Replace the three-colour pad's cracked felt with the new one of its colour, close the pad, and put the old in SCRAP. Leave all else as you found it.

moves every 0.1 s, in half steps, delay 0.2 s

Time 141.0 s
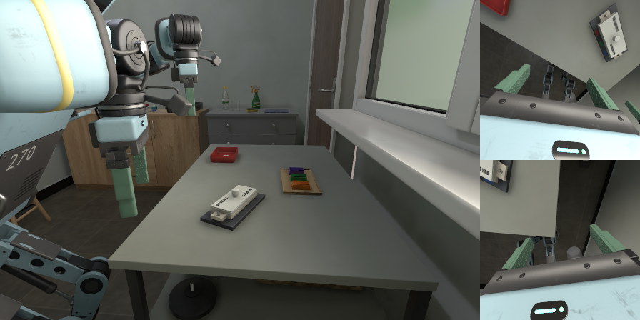C518 R457544340501600500522500402110e436500267 L464523433500600501521501402110e421481495

hold
B501502496
B504507487
B508513475
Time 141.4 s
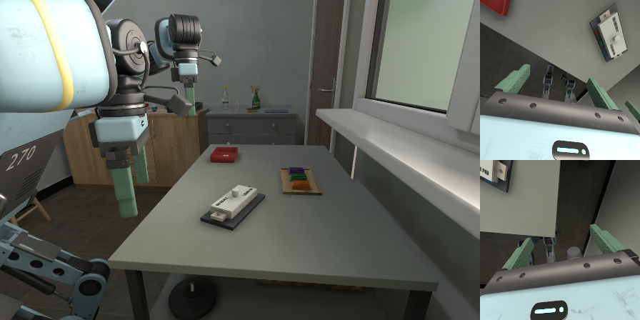C518 R457544340501600500522500402110e435500267 L465523433500600501521501402110e421481495

B512519463
B515524452
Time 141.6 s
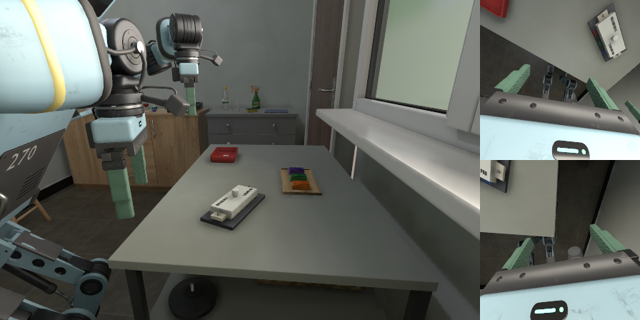C518 R456544339501600500519500402110e434500267 L466523432500600501519501402110e423481495

B518529443
B520532437
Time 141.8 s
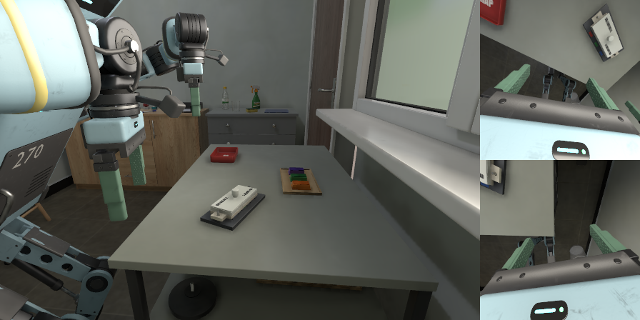C518 R455544337501600500513500401110e429500267 L471523430500600501513501401110e430481495

B521533434
B522533433
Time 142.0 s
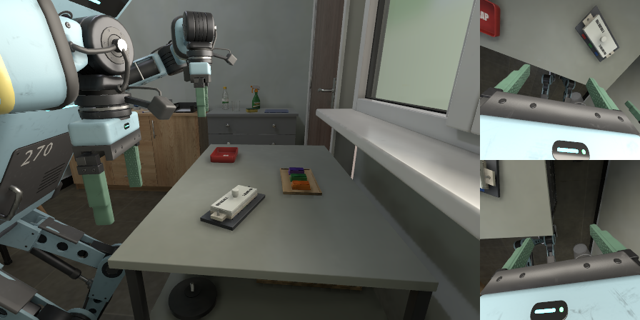C518 R452544335501600500502500400110e416500268 L478523425500600501501501400110e448481494

B521532435
B519530440
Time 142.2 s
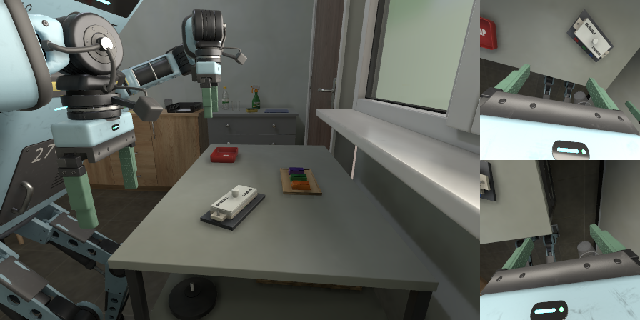C518 R449544333501600500492500400110e407500270 L484523420500600501491501400110e461481491

B517526447
B514522456
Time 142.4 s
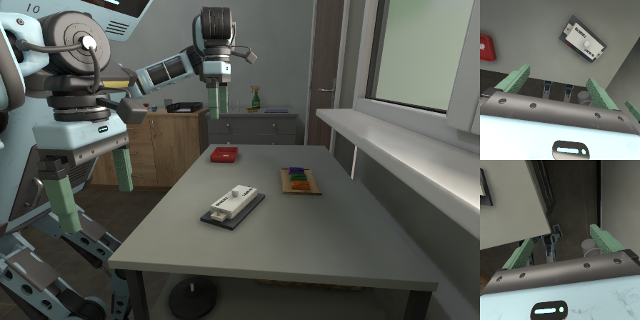C518 R446544331501600500482500402110e398500272 L489523414500600501482501402110e473481488

B510516467
B506510479
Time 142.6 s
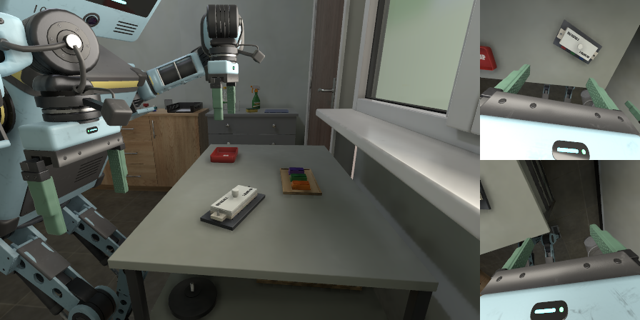C518 R444544330501600500475500403110e392500275 L493523410500600501475501403110e482481484

hold
hold
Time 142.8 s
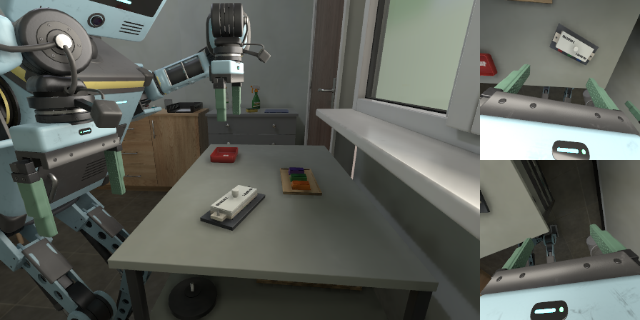C518 R443544329501600500472500404110e390500275 L495523408500600501472501404110e484481483

hold
hold
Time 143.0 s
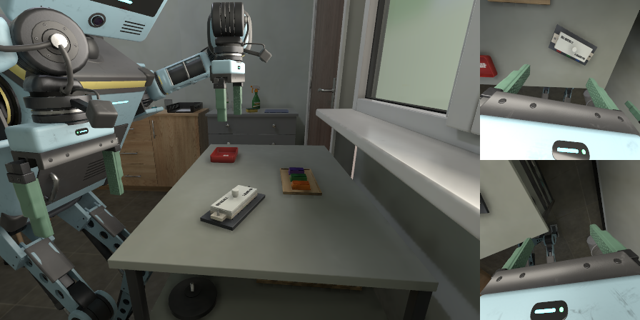C518 R443544329501600500472500404110e389500276 L494523407500600501471501404110e486481482

hold
L502506499500506500466
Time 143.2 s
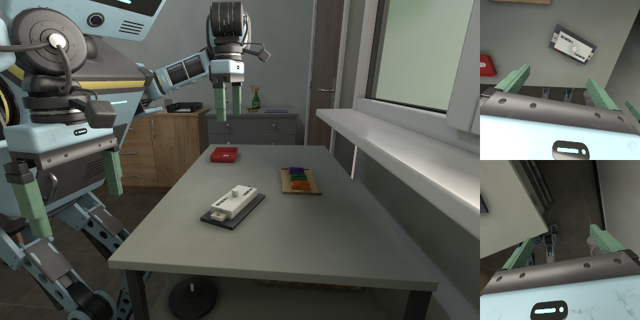C518 R443544329501600500472500404110e389500276 L494523407500600501471501404110e486481482

L499512496500516500500
L502524492500530500500
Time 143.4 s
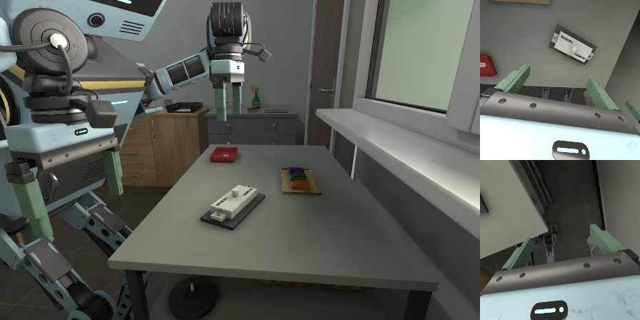C518 R443544329501600500472500404110e389500276 L494524407500600501470501405106e486481482

L502534489500544500500
L503542486500552500500
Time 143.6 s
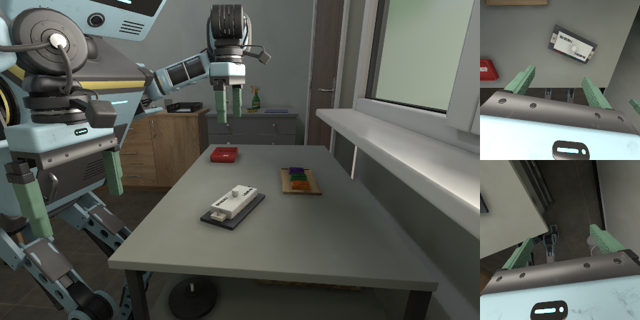C518 R443544329501600500472500404110e389500276 L495526406500600501460501408077e487483482

L503544483500556500500
L503546483500558500500e507524488
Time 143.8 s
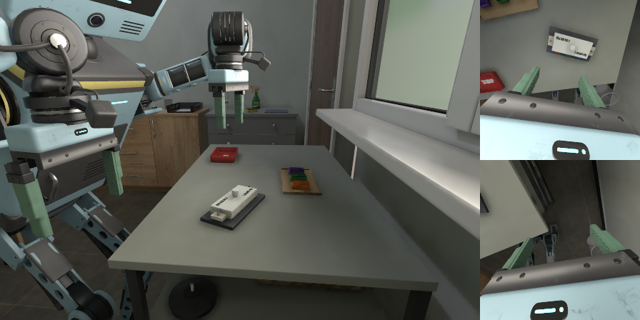C518 R443544329501600500472500404110e389500276 L495530405500600501443501418076e488486480

L504546485499560498500
L503546486499560498500
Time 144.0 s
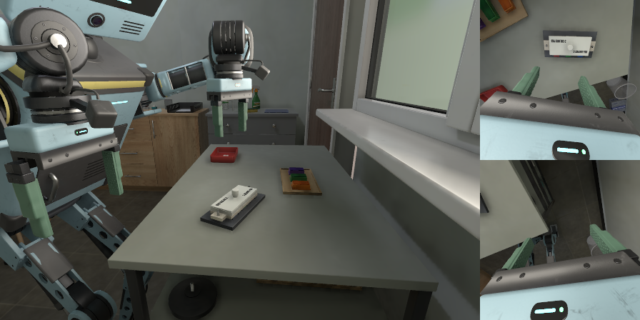C518 R443544329501600500472500404110e389500276 L495534403500600501430501428076e488488479

L503548486498558501500
L504546485500558500500
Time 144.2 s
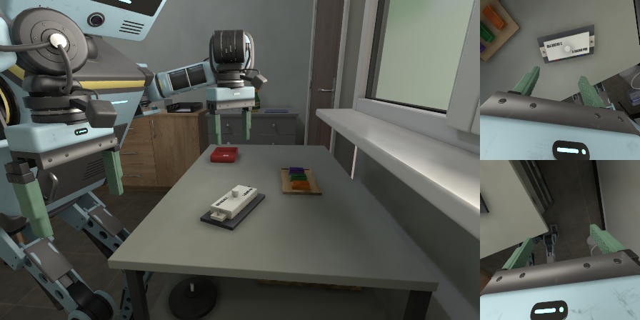C518 R443544329501600500472500404110e389500276 L495539402501600501416501446076e489491478

L504546485500558500500e504526488
L502546484500558500500e503524486
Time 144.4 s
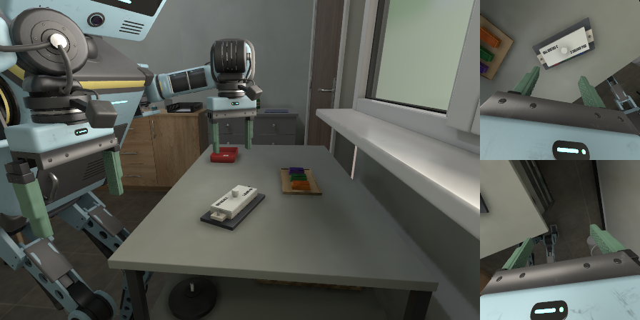C518 R443544329501600500472500404110e389500276 L496546400500600500404500471076e490496476

L502546484500560500500e503526486
L503546483499560498500e502522484
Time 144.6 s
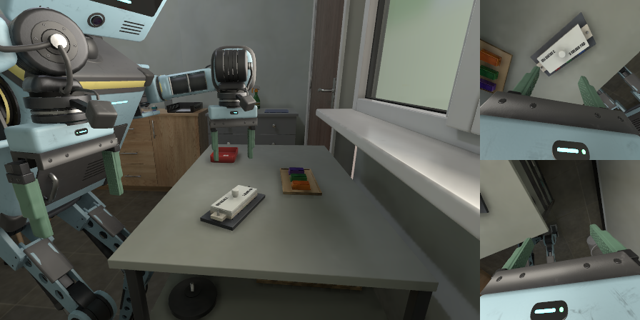C518 R443544329501600500472500404110e389500276 L496551398500600501400500492076e490499475

L504546485500558500500
L504538488500552500500
